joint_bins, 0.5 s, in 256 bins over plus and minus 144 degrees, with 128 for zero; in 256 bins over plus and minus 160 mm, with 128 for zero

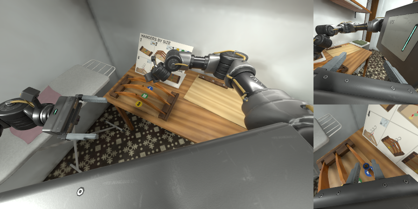R joints 76 25 -87 96 -50 -44 -59, 660 -85 140, 66 24 -71, 34 -94 0, 34. L joints 35 63 -31 142 -35 31 -107, 299 131 347, -20 -97 -12, -98 21 -6, 110. Torso joints 782. Base. Camera 118 -15 644, 52 -12 -84, -22 -97 0

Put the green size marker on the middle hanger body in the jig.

131 129 130 132 121 129 134 78 128 128 128 128 128 128 128 255 128 128 128 128
